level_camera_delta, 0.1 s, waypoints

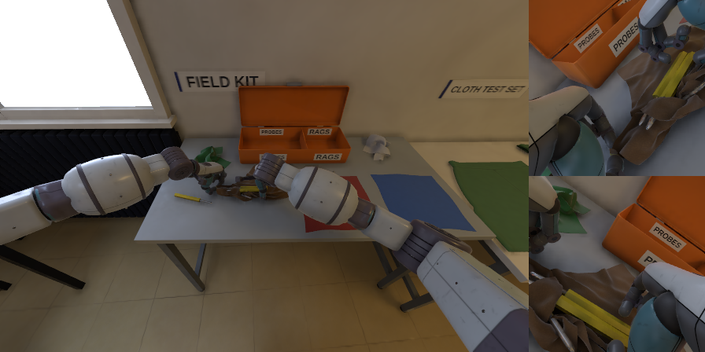R -10 618 537, -1 100 0, -4 0 100, 22, tips 24 29 133, 25 87 135, 8 54 93. L -207 623 549, 0 100 0, -48 0 -88, 2, tips 24 -41 133, 27 -71 135, 9 -56 79. Base. Head 0 45. Camera 1447, 0 71 71, 100 0 0

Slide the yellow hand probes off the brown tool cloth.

R500504500500499501500t500499500i500500500m500500500 L499501500499501500498t500497499i500503499m500500500 B500500500 E501497
